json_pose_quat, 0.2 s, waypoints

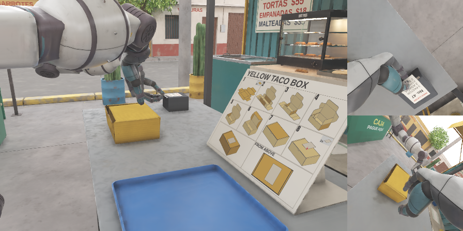R 649 -217 195, 22 13 -97, 4 99 14, 50, tips 21 23 153, 30 93 155, 6 93 154. L 876 274 80, 89 -15 -43, 42 -8 90, 0, tips 21 -46 153, 30 -65 154, 6 -64 154. Base. Camera 465 -1042 374, 33 90 -28, 94 -35 0
{"right": {"position": [0.649, -0.217, 0.195], "rotation": [0.111, 0.030, 0.991, 0.067], "gripper": 0.050, "thumb": [0.021, 0.023, 0.153], "index": [0.030, 0.093, 0.155], "middle": [0.006, 0.093, 0.154]}, "left": {"position": [0.876, 0.274, 0.080], "rotation": [0.406, 0.646, 0.545, 0.347], "gripper": 0.000, "thumb": [0.021, -0.046, 0.153], "index": [0.030, -0.065, 0.154], "middle": [0.006, -0.064, 0.154]}, "base": [0.000, 0.000, 0.000]}

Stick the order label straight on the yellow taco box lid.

{"right": {"position": [0.648, -0.216, 0.195], "rotation": [0.111, 0.031, 0.991, 0.068], "thumb": [0.021, 0.022, 0.153], "index": [0.030, 0.093, 0.154], "middle": [0.006, 0.092, 0.154]}, "left": {"position": [0.876, 0.275, 0.087], "thumb": [0.021, -0.051, 0.152], "index": [0.030, -0.062, 0.153], "middle": [0.006, -0.063, 0.153]}}
